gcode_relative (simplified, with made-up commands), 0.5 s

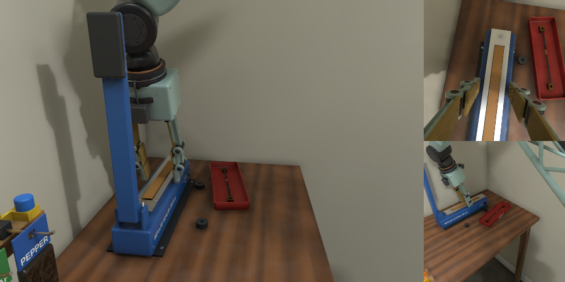R 906 -223 91, -1 -31 -95, -100 1 1, 64. Camera 692 451 400, 13 -94 -32, -99 -14 1

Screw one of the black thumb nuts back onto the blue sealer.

G91 G1 X-1.1 Y-0.2 Z14.8 A0.0 B0.0 C-0.5 S40.2
